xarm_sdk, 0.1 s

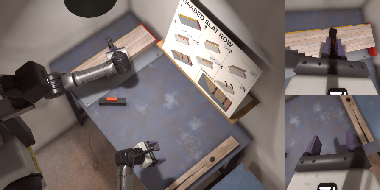R 530 -156 146, 78 -4 -62, -5 -100 1, 72. L 577 388 142, 8 78 -62, 100 -10 0, 14. Camera 294 -597 1800, 16 39 -91, 89 -45 -3
right.set_servo_cartesian([530.0, -156.4, 145.9, 179.5, -51.8, -2.3])
right.set_gripper_position(655)
left.set_servo_cartesian([576.5, 388.4, 142.4, 179.6, -52.0, 84.7])
left.set_gripper_position(123)

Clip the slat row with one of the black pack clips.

right.set_servo_cartesian([530.3, -156.2, 146.0, 179.5, -51.8, -2.4])
left.set_servo_cartesian([569.5, 404.2, 144.1, 180.0, -52.1, 93.5])
left.set_gripper_position(58)
